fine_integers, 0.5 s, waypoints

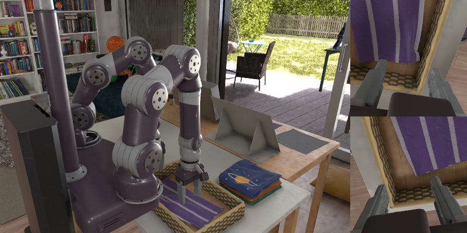R 297 -140 948, 1 0 -100, 100 -1 1, 64. L 294 80 946, 0 0 -100, -100 1 0, 64. Base. Camera -283 -761 1602, 59 71 -38, 77 -64 0
29691,-14042,94799,22284,22082,143,6393,29385,8024,94569,22064,-22360,-38,6393,0,0,0

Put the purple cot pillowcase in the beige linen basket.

30691,-14816,99534,22319,22135,115,8043,30480,8656,99276,22021,-22336,-66,8043,-4,-28,0
